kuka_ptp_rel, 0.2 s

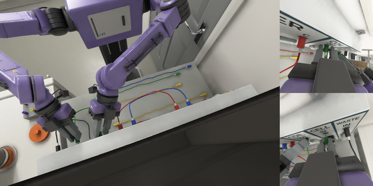R joints 148 57 41 107 82 57 -144, 601 -271 256, 64 15 -75, -2 -98 -21, 14. L joints 119 -2 69 72 78 44 -95, 620 -181 254, 62 -48 -62, -3 -80 60, 25. Torso joints 735. Base. Camera 717 -68 776, -34 13 -93, 34 94 0

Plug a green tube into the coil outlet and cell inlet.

R: PTP_REL {A1 -1.24, A2 -0.62, A3 0.65, A4 -1.83, A5 1.94, A6 -0.09, A7 -2.75}
R: GRIP(8.5)
L: PTP_REL {A1 0.05, A2 -0.07, A3 0.05, A4 -0.08, A5 0.09, A6 0.09, A7 -0.09}
SET_base({forward -0.4, left 0.0, turn_left -0.01})
